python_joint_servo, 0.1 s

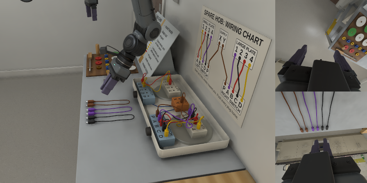R joints 17 86 -86 102 -56 -2 112, -3 -500 124, -57 12 -81, -20 -98 0, 17. L joints -38 7 -6 140 9 -101 0, 214 238 215, 0 0 -100, 0 -100 0, 94. Torso joints 786. Base. Camera -260 -1206 589, 42 73 -54, 87 -49 1
right.servo_j([0.298, 1.506, -1.494, 1.779, -0.977, -0.039, 1.953])
right.gripper.move(0.017)
left.servo_j([-0.660, 0.127, -0.109, 2.438, 0.162, -1.771, 0.004])
left.gripper.move(0.094)
torso.move(0.786)
base.move(0.000, 0.000, 0.000)

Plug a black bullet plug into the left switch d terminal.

right.servo_j([0.284, 1.304, -1.507, 1.464, -1.099, 0.121, 1.916])
left.servo_j([-0.662, 0.125, -0.108, 2.438, 0.163, -1.769, 0.003])
